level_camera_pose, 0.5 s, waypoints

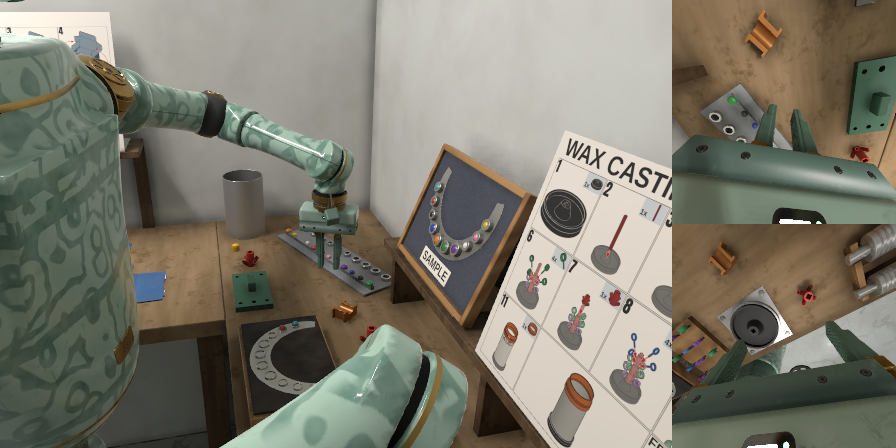R 35 432 253, 0 100 0, -6 0 -100, 110. L -11 503 983, -1 100 -1, -99 -1 16, 21. Base. Camera 1394, 0 39 92, 100 -1 0
R509608313500600500494500400110 L497626496499600499401499516021 B500500500

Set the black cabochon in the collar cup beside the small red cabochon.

L514633502500600499401500511021 B500500499
